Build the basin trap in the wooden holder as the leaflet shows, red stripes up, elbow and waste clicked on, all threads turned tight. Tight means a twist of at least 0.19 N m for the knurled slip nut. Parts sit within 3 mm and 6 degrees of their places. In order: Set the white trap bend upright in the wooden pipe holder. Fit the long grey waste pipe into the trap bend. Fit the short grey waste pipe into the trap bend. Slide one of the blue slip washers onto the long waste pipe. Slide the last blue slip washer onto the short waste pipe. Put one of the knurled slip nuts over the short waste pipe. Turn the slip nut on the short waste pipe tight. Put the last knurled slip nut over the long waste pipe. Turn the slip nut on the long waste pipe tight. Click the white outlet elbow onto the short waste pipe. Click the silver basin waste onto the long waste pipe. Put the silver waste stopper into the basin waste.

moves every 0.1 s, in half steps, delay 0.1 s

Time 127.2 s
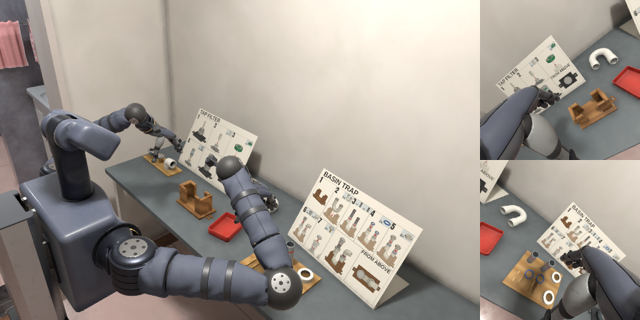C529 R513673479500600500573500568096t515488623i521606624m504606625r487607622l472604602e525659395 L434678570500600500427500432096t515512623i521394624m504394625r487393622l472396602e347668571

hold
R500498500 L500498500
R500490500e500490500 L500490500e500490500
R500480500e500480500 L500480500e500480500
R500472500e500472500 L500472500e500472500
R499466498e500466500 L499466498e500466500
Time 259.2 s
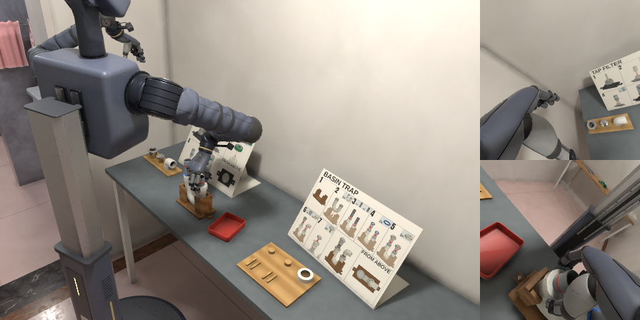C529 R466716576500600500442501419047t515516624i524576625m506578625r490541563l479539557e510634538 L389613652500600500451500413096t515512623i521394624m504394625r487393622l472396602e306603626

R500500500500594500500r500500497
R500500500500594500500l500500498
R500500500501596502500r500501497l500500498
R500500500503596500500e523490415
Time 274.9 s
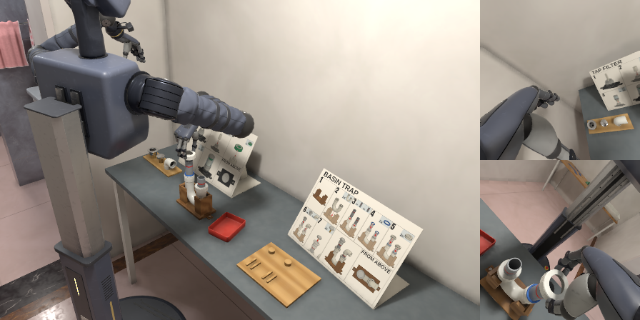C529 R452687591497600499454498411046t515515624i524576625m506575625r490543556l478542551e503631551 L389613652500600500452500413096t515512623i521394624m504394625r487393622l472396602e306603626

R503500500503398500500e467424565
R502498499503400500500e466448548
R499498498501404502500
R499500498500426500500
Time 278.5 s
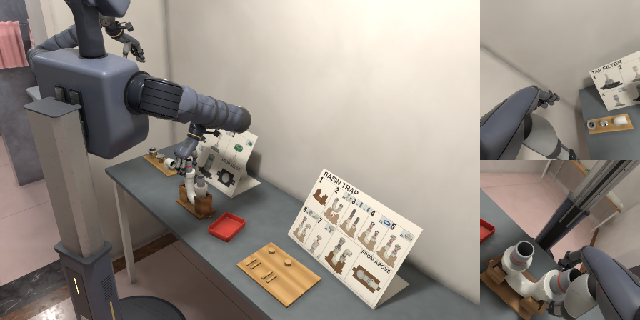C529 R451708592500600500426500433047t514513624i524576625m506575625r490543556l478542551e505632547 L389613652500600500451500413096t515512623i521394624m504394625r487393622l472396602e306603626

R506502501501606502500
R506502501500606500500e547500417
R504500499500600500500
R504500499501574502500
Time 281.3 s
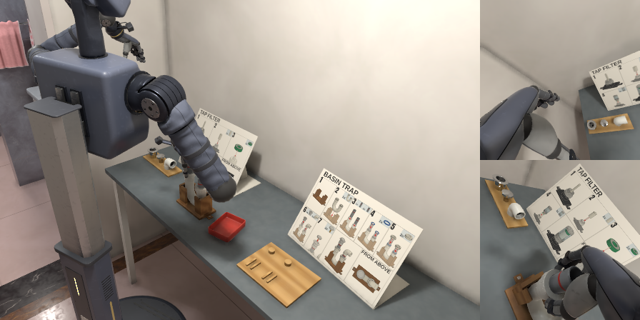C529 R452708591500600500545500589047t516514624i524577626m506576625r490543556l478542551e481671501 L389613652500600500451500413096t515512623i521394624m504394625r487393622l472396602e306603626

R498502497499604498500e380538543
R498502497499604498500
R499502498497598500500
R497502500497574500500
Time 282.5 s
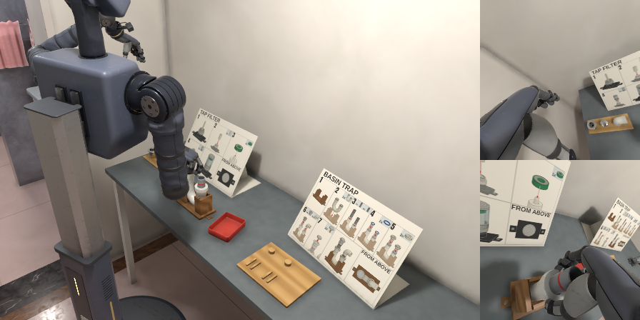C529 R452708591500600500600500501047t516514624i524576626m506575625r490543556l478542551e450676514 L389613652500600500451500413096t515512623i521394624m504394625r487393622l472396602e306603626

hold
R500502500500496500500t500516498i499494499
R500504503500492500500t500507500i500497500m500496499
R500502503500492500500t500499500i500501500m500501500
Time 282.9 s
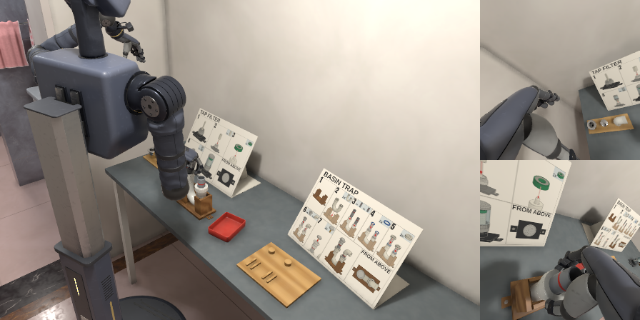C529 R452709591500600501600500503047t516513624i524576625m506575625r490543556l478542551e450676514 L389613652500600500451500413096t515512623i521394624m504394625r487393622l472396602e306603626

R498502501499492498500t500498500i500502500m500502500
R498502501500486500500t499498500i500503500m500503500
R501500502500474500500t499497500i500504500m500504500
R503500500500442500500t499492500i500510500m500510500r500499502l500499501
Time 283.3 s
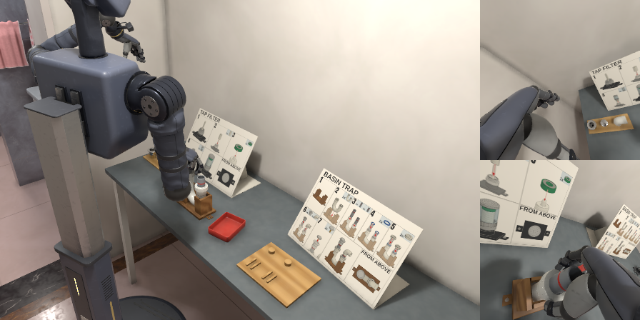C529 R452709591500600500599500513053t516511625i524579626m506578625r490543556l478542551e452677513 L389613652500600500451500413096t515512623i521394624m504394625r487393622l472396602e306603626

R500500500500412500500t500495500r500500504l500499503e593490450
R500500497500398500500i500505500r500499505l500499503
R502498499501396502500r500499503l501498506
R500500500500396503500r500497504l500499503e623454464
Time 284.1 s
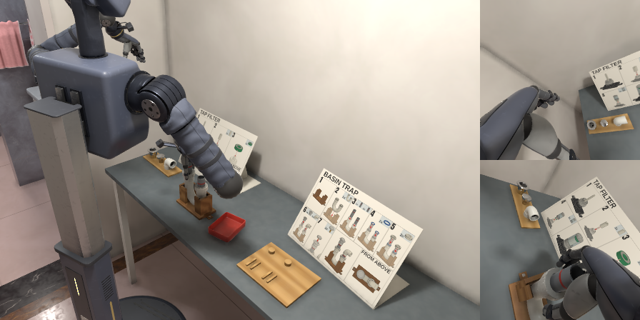C529 R452709591501600500501500600067t515505625i524588626m506587625r490540564l478539558e494663500 L389613652500600500451500413096t515512623i521394624m504394625r487393622l472396602e306603626

R500498500500396503500r500500501l501500501
R503498500500404503500
R502498503501414504500e551428564
R502498503500416503500
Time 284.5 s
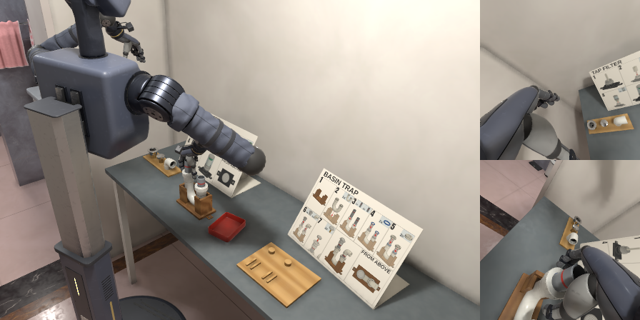C529 R452709591501600499433501574067t515505625i524588626m506587625r490540566l479539559e511647509 L389613652500600500452500413096t515512623i521394624m504394625r487393622l472396602e306603626

R502496503501414502500
R498496501501412502500
R498498501498404501500
R498500501498398501500
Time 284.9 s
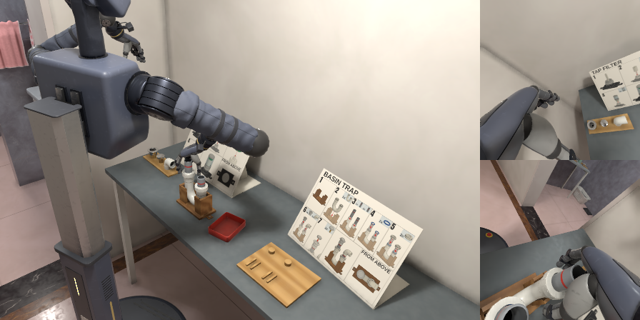C529 R452709591501600500402501519067t515505625i524588626m506587625r490540566l479539559e515638522 L389613652500600500451500413096t515512623i521394624m504394625r487393622l472396602e306603626

R498498501498396501500
R498498501498396501500
R498498501500394500500e452486589
R500498500499394498500
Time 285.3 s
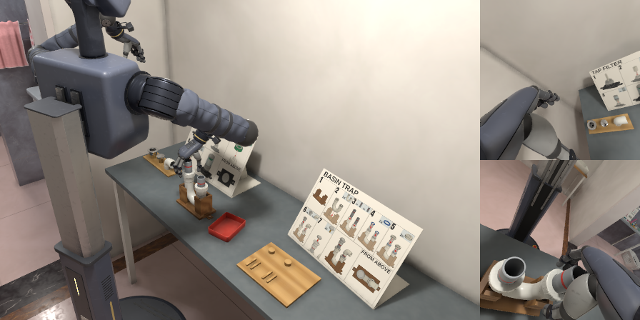C529 R452709591499600501417500444067t515505625i524588626m506587625r490540566l479539559e507638540 L389613652500600500451500413096t515512623i521394624m504394625r487393622l472396602e306603626

R500498500499396498500e448474580
R498500501499396498500
R501500502500396497500
R500500500500396497500e459478549
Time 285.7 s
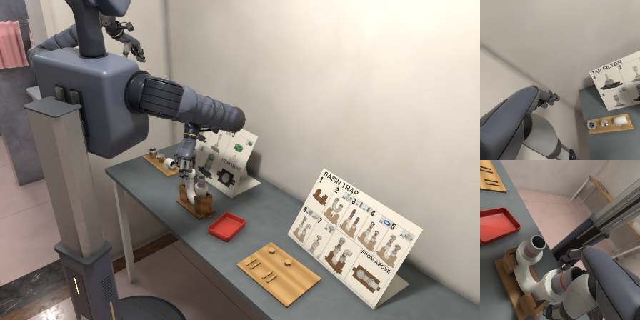C529 R452709591499600500481500402067t515505625i524588626m506587625r490540566l479539559e496633556 L389613652500600500452500413096t515512623i521394624m504394625r487393622l472396602e306603626

R500498500500396497500
R500498500499400498500
R500498500499418498500
R500500500500442500500
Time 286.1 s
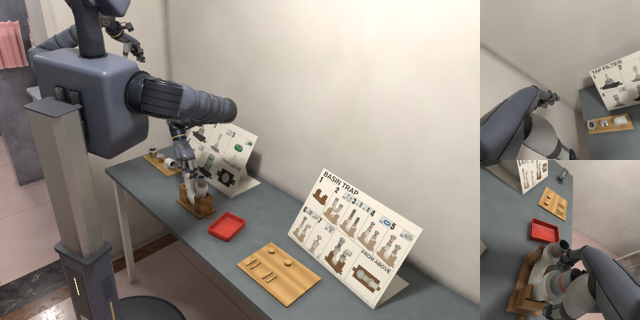C529 R452709591500600500553500415067t515505625i524588626m506587625r490540566l479539559e489629564 L389613652500600500451500413096t515512623i521394624m504394625r487393622l472396602e306603626

R500500500500472500500
hold
hold
Rt500505500i500496500m500495501
R499498498500504500500
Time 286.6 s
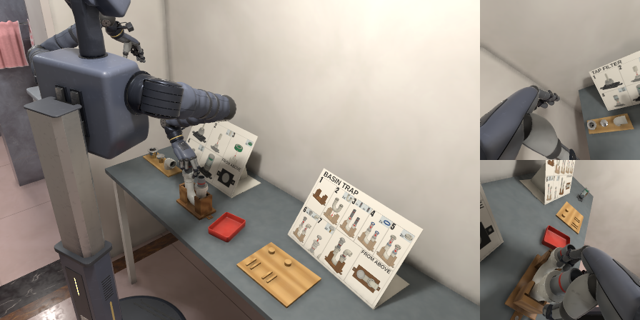C529 R452709591500600500568500427067t515505625i524588626m506587625r490540566l479539559e488627566 L389613652500600500451500413096t515512623i521394624m504394625r487393622l472396602e306603626

R499498498500506500500i500496500m500495500
R500500500502506499500t499504500i500496500m500495500
R500500500500506500500t499504500i500496500m500494500
R500500500500508500500t500504500i500495500m500495500e500496503
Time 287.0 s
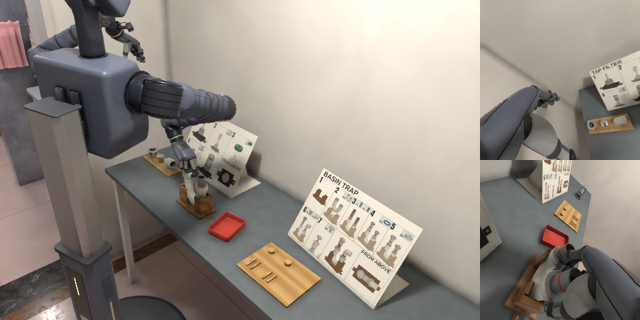C529 R452709591500600500566500425057t515510625i524583626m506581625r490540566l479539559e488627566 L389613652500600500451500413096t515512623i521394624m504394625r487393622l472396602e306603626

R500502500500518500500t500504500i500495500m500494500
R500504500500534500500t500499500i500495500m500499500
R500504500500564500500i500494500
R502502499500590500500t501501500i500499500m500498500
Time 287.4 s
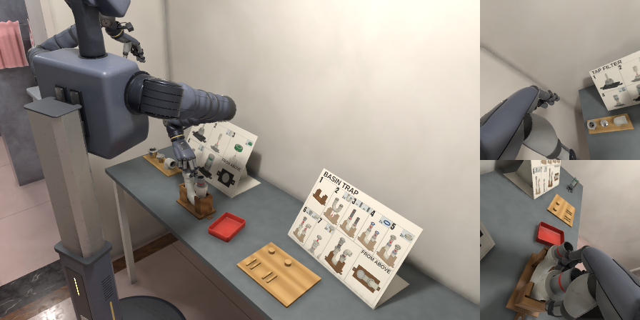C529 R451709591500600500554500416050t514512625i524577626m506577626r490540566l479539559e488628565 L389613652500600500451500413096t515512623i521394624m504394625r487393622l472396602e306603626

R502502499501602502500t501509499i499498499m500495498l500500499e530520467
R502500499501604502500t501515498i499496499m500493498r500500497l500500497
R500500500501604502500t502518498i499493499m500492498
R500500500500604500500m499491498r500500497
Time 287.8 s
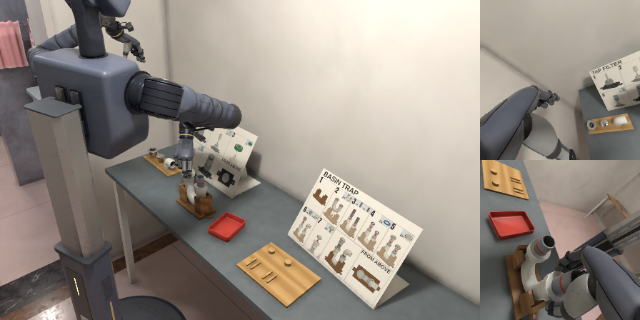C529 R452709591500600500484500401048t515513624i523575625m507577625r490540565l479539558e494632558 L389613652500600500451500413096t515512623i521394624m504394625r487393622l472396602e306603626

R500500500500604500500t501517498i499491499m499490498r500500497l501501498e552512436
R502500499501604502500l501501498
R502500499501604502500r500500497l500501498
R502500499503604500500
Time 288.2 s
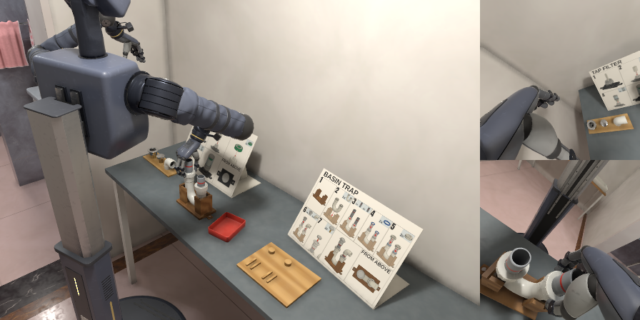C529 R451709591500600500419500441047t515514624i523574626m506576626r490540561l479540555e505636545 L389613652500600500451500413096t515512623i521394624m504394625r487393622l472396602e306603626

R502500499503604500500r500501497l500500498e543500415
R503500500503602500500
R503500500503598500500m500489497l500501498
R502500499501596502500e507528417
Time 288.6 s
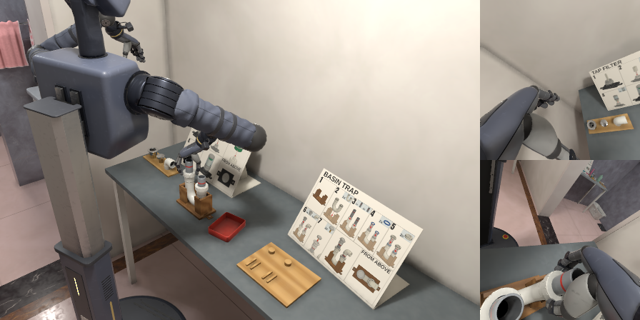C529 R451709591500600499403501524047t514514624i523575626m506577626r491541558l479541553e515637523 L389613652500600500451500413096t515512623i521394624m504394625r487393622l472396602e306603626

R502500499501592502500r499501499l500501498e481560409
R503502500502588499500
R502502499500590497500e456562433
R502502499502598496500t501516498r500501499
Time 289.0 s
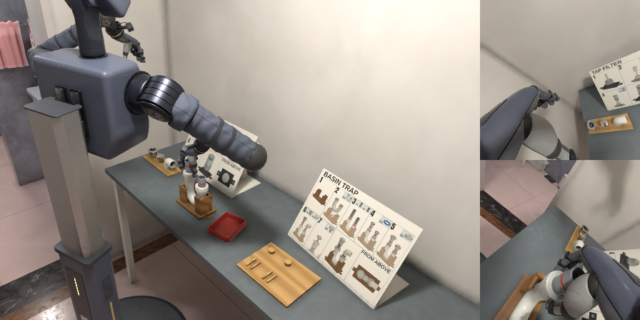C529 R451709591499600499434500575047t514514624i524575626m506577626r490541557l478542551e512646510 L389613652500600500451500413096t515512623i521394624m504394625r487393622l472396602e306603626

R502502499503604498500
R502502499502604499500
R502502499500604497500
R502502499500606497500
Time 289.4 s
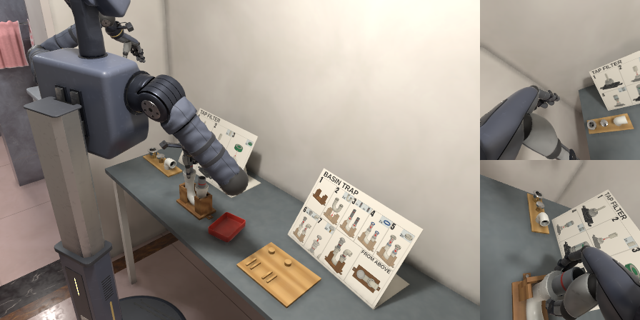C529 R451709592498600500503500600047t514514624i524575626m506577626r490542556l478542551e496662499 L389613652500600500451500413096t515512623i521394624m504394625r487393622l472396602e306603626

R500502497500606497500e377558520
R500502497499606496500
R502502499498606497500
R500502497498604497500e383518558
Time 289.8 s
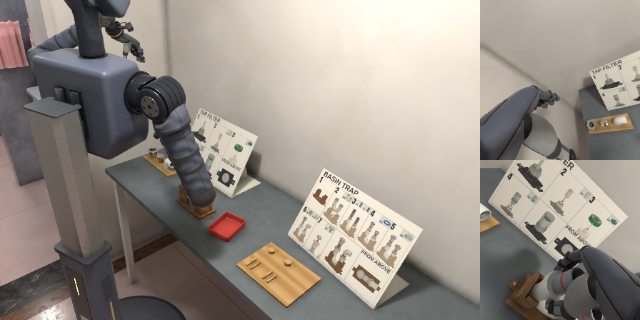C529 R452709592499600501579501561047t515514624i524574626m506576626r490542556l478542551e463676505 L389613652500600500451500413096t515512623i521394624m504394625r487393622l472396602e306603626

R498502497498592497500
R499502498499566498500
R499502498499538498500
R499502498499516498500
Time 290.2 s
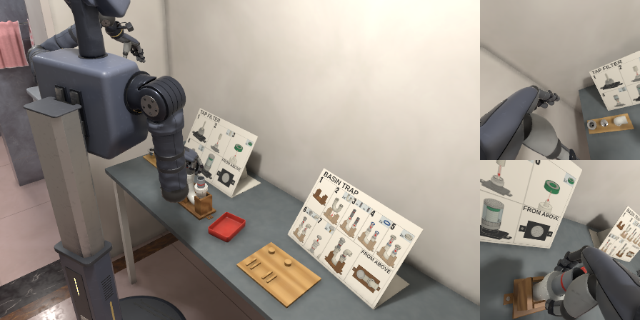C529 R452709591499600501600501510047t515513624i524574626m506576625r490542556l478542551e449677512 L389613652500600500451500413096t515512623i521394624m504394625r487393622l472396602e306603626

hold
hold
hold
R500500500500500500500
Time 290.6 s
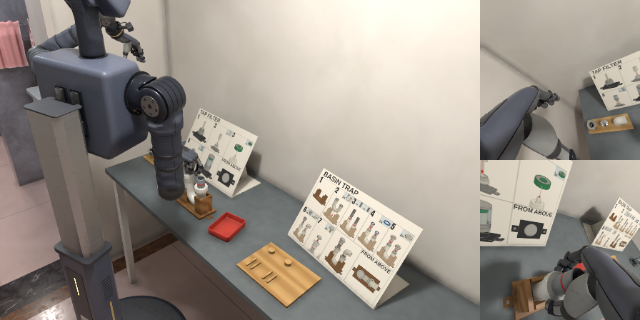C529 R452709591500600501600500502047t515513624i523574626m506576625r490542556l478542551e447677514 L389613652500600500451500413096t515512623i521394624m504394625r487393622l472396602e306603626

hold
hold
hold
R500500500500500500500
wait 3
R500500500499496498500t500513499i500494499m500493499r500501500
R499500498499492498500t500504500i500498500m500498500
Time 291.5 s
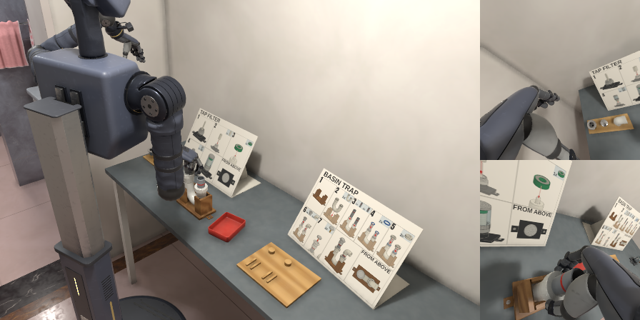C529 R452709591500600501600500502047t515513624i524574626m506576625r490542556l478542551e447677514 L389613652500600500451500413096t515512623i521394624m504394625r487393622l472396602e306603626

R499500498497490500500t500499500i500501500m500501500r500499500
R499500498497490500500t500498500i500502500m500502500r500499500
R498500501500484500500t499497500i500503500m500504500
R498498501500472500500t499496500i500504500m500504500
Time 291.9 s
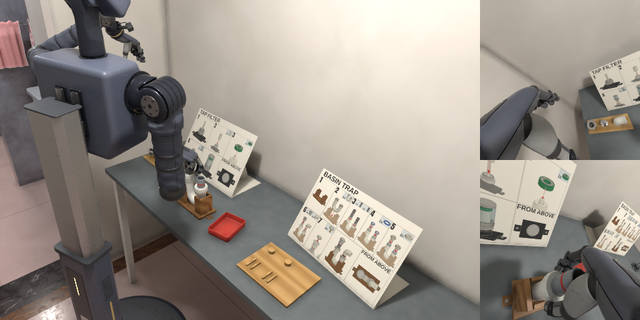C529 R452710591500600500600500508051t516511625i524576626m506578626r490542556l478542551e448677513 L389613652500600500451500413096t515512623i521394624m504394625r487393622l472396602e306603626

R500498500500442500500t499495500i500510500m500507500r500500503l500499504
R500498500500414500500t500499500i500508500r500499504l500499503e593494450
R502500499500398500500r500499507l501498505
R502498499501394502500l500500503
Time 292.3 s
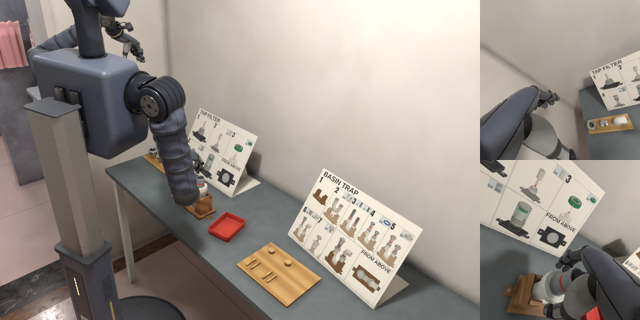C529 R451709591500600499584500554063t515507625i524585626m506584626r490541560l478541554e460677506 L389613652500600500451500413096t515512623i521394624m504394625r487393622l472396602e306603626

R500498500501396502500r500500504l500500503e624458461
R498498501501396502500l500500502
R498498501501394502500r500500502
R500498500501394502500l500500501
